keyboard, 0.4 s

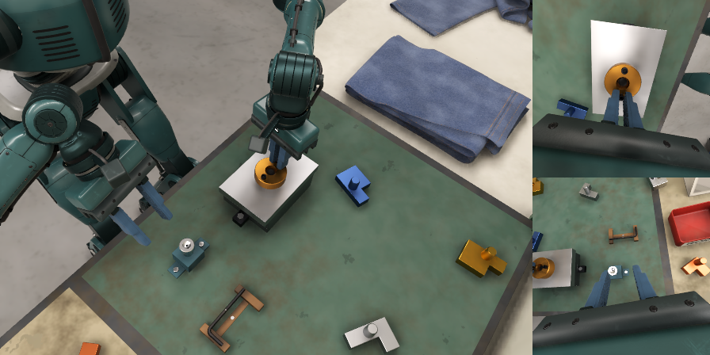R -125 593 289, 50 81 -30, -52 0 -85, 40. L 71 652 460, 0 100 -1, -70 0 72, 9. Base. Camera 746, 6 84 54, 100 -7 0

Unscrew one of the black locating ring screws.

L> r1 q20 z15
